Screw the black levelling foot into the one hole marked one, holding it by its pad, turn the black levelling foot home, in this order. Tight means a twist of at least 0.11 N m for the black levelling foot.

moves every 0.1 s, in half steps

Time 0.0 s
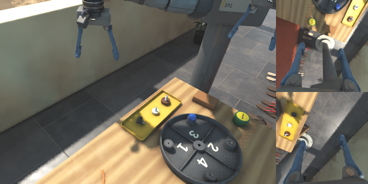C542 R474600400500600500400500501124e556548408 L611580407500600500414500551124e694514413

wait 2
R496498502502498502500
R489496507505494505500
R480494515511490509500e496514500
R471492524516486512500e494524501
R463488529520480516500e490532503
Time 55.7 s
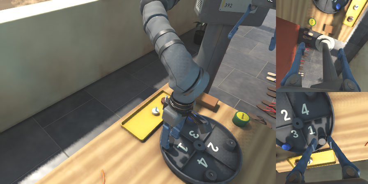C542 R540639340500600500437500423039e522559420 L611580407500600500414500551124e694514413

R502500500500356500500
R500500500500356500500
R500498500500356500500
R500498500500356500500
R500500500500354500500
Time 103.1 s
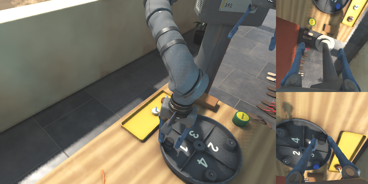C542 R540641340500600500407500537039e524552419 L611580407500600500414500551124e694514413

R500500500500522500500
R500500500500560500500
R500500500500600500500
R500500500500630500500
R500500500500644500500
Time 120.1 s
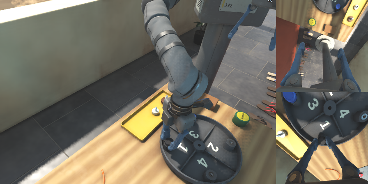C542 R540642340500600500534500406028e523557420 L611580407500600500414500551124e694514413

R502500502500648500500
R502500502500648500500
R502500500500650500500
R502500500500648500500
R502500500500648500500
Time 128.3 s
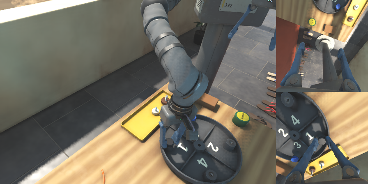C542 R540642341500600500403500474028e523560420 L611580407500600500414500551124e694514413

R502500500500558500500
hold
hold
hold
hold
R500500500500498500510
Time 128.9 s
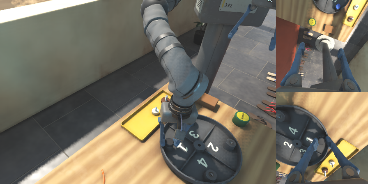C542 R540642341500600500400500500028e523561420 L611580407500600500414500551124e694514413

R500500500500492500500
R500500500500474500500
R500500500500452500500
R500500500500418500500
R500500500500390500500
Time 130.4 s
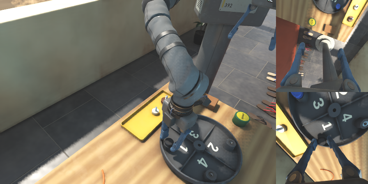C542 R540642340500600500564500423038e524556419 L611580407500600500414500551124e694514413

R500500500500360498500
R500500500500358498500
R500500500500358500500
R500500500500360500500
R500500500500360500500
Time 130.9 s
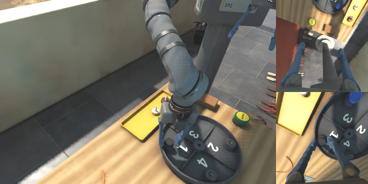C542 R541642340500600500599500511038e524555419 L611580407500600500414500551124e694514413

R500500500500360500500
R500500500500358500500
R500500500500358500500
R500500500500358500500
R500500500500360498500
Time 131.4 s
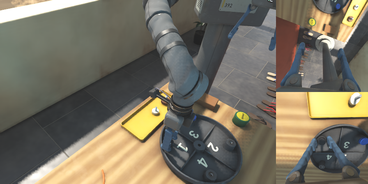C542 R540642340500600500545500589038e524554419 L611580407500600500414500551124e694514413

R502500500500360498500
R500500500500360500500
R500500500500360500500
R500500500500358500500
R500500500500358500500
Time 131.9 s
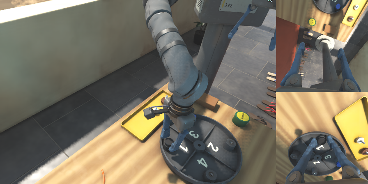C542 R541642340500600500450500587038e524553419 L611580407500600500414500551124e694514413

R500500500500366500500
R500500500500404500500
R500500500502446500500
hold
hold
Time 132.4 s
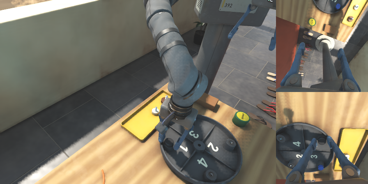C542 R540642340500600501413500549038e525552418 L611580407500600500414500551124e694514413

hold
hold
R500500500500508500484
R500500500500522500500
R500500500500560500500
R500500500500600502500
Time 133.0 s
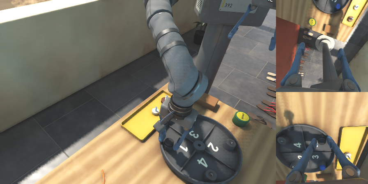C542 R540642340500600501419500559033e525553418 L611580407500600500414500551124e694514413

R500500500500630502500
R500500500500644502500
R500500500500648500500
R500500500500648500500
R500500500500648500500
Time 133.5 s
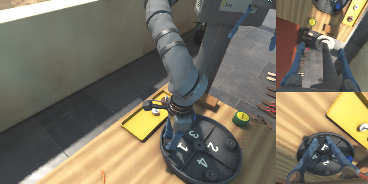C542 R540642340500600500502500600028e524553419 L611580407500600500414500551124e694514413

R500500500500648500500
R500500500500648500500
R500500500500650500500
R500500502500650500500
R500500502500646500500
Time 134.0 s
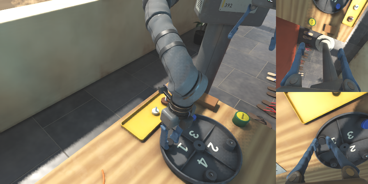C542 R540642340500600500588500548028e524555419 L611580407500600500414500551124e694514413

R500500502500628500500
R500500502502610500500
R500500502502596500500
R500500502502590500500
R500500502500588500500
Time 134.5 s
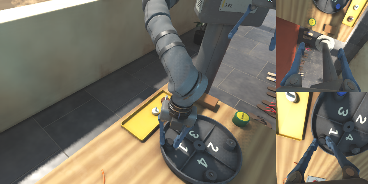C542 R540642340500600500596500471028e524556419 L611580407500600500414500551124e694514413

R500500502500586500500
R500500502500586500500
R502500502502586500500
R502500502502588500500
R502500502502588500500
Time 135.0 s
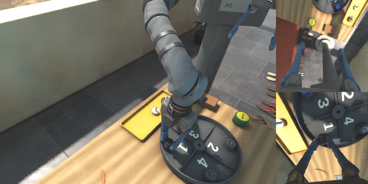C542 R540642340500600500562500421028e523557420 L611580407500600500414500551124e694514413

R502500502500588500500
R500500500500486500500
hold
hold
hold
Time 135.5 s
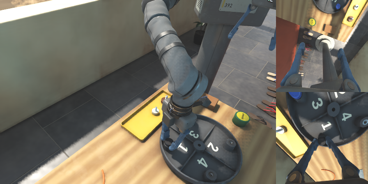C542 R540642340500600500555500417028e523557420 L611580407500600500414500551124e694514413

hold
R500500498500506500500
R500500498500514500500
R500500498500522500500
R500500500500526500500
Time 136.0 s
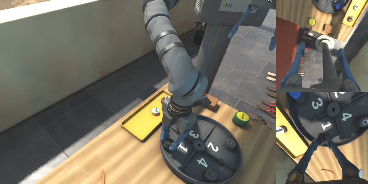C542 R540642340500600500551500414028e523557420 L611580407500600500414500551124e694514413

R500500500500526500500
R500500500500526500500
R500500500500526500500
R500500498500526500500
hold
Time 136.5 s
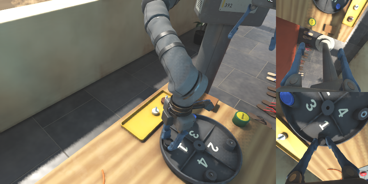C542 R540642340500600500537500407028e523557420 L611580407500600500414500551124e694514413

hold
R500500500
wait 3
R500500500500502500527
hold
hold
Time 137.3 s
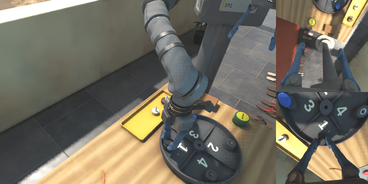C542 R540642340500600500533500406030e523557420 L611580407500600500414500551124e694514413

hold
hold
hold
R500492500
R500480500
R500460500
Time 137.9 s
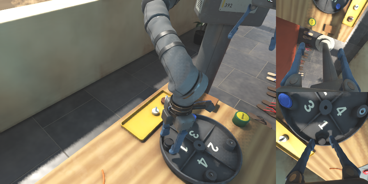C542 R540641340500600500532500405055e523557420 L611580407500600500414500551124e694514413

R500442500
R500426500
R500418500
R500420500
R500428500
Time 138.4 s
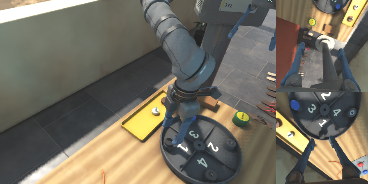C542 R540627340500600500532500405055e521549421 L611580407500600500414500551124e694514413

R500438500
R500450500
R500464500
hold
hold
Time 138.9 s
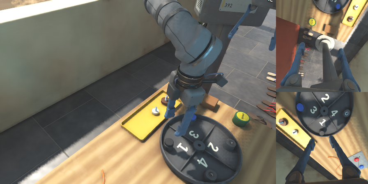C542 R540618340500600500532500405055e520544421 L611580407500600500414500551124e694514413

hold
hold
hold
hold
hold
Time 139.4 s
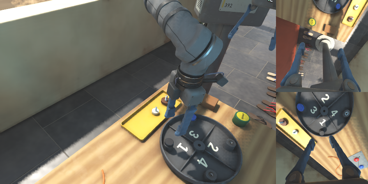C542 R540617340500600500532500405055e520544421 L611580407500600500414500551124e694514413

hold
hold
hold
hold
hold
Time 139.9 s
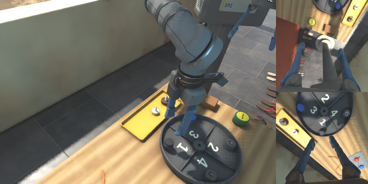C542 R540617340500600500532500405055e520543421 L611580407500600500414500551124e694514413

done
